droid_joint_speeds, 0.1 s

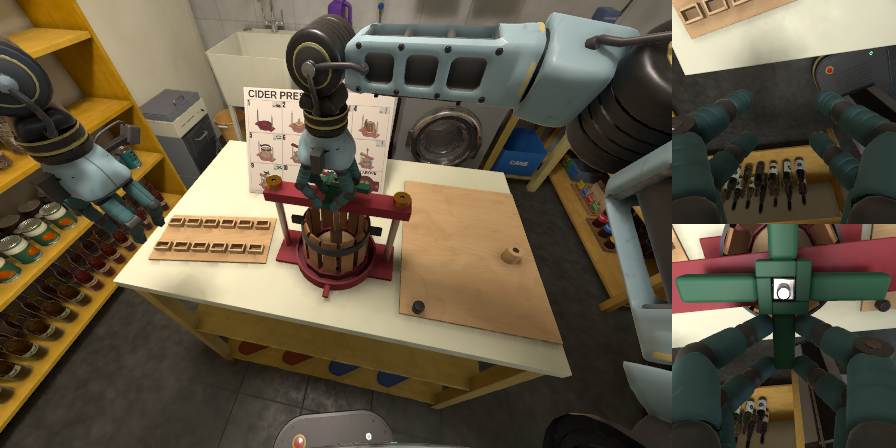R joints 115 16 -103 85 -66 87 -3, 468 -16 1098, 0 -1 -100, -35 -94 1, 13, tips 19 -14 130, 19 14 130, -19 14 130, -19 -14 130. L joints 104 69 -85 112 -79 105 -70, 421 300 1105, 0 0 -100, -40 -91 0, 43, tips 19 30 131, 19 -30 131, -19 -29 131, -19 29 131. Torso joints 726. Base. Head -4 50. Camera 131 -4 1422, 64 -5 -77, -7 -100 0

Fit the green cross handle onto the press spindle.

[0.00, 0.00, 0.00, 0.00, 0.00, 0.00, 0.00, 0.82, 0.000, -0.028, 0.001, 0.000, 0.028, 0.001, 0.000, 0.028, 0.002, 0.000, -0.027, 0.002, 0.00, 0.00, 0.00, 0.00, 0.00, 0.00, 0.00, 0.61, 0.000, 0.000, 0.000, 0.000, 0.000, 0.000, 0.000, 0.000, 0.000, 0.000, 0.000, 0.000, 0.000, 0.000, 0.000, 0.00, 0.00, 0.00]
